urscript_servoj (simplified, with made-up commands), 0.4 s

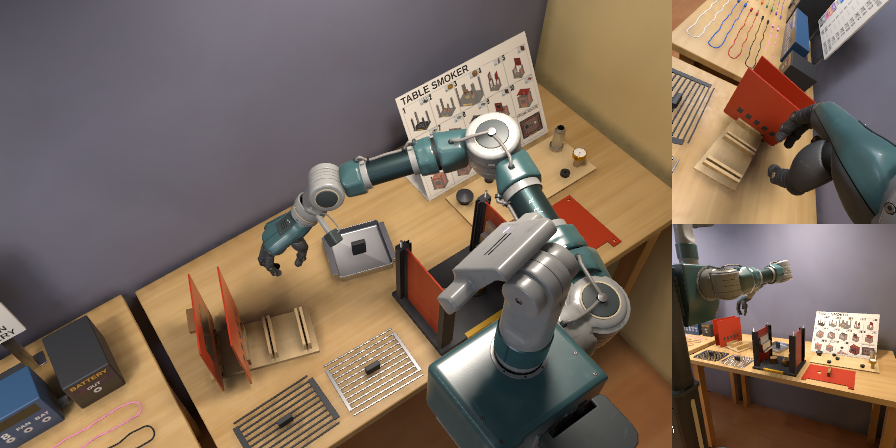R joints 99 16 -107 83 112 -39 -18, 559 138 272, 0 3 -100, 25 97 3, 30, tips 15 24 124, 24 70 125, 7 69 125, -10 41 66, -22 39 60. Torso joints 788. Base. Camera -206 381 1477, 53 -26 -81, -54 -84 -9
servoj([1.7332, 0.2876, -1.8731, 1.4506, 1.9581, -0.6835, -0.3088])
rq_move(175)
set_thumb([0.015, 0.024, 0.124])
set_index([0.024, 0.070, 0.125])
set_middle([0.007, 0.069, 0.125])
set_ring([-0.010, 0.041, 0.066])
set_little([-0.022, 0.039, 0.060])
set_torso([0.788])
set_base([0.000, 0.000, 0.0000])

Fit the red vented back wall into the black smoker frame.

servoj([1.6953, -0.0101, -1.8662, 1.1578, 1.9480, -0.7017, -0.2306])
set_ring([-0.010, 0.040, 0.066])
set_little([-0.021, 0.039, 0.059])
